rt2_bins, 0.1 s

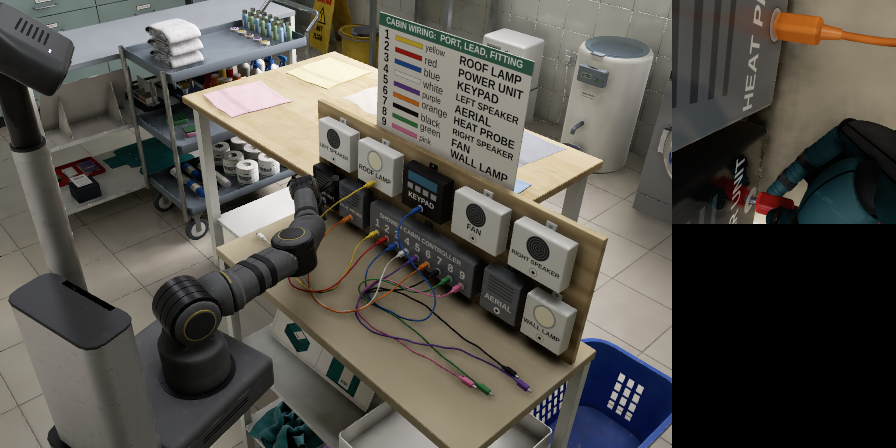R 727 182 57, 81 54 -22, -9 -26 -96, 0, tips 6 32 102, 14 49 105, 6 37 53. Base. Camera -547 -762 1054, 68 48 -56, 57 -82 -1

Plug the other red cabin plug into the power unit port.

0 128 128 128 128 128 128 255 126 121 130 127 136 131 128 128 128 128 128 128
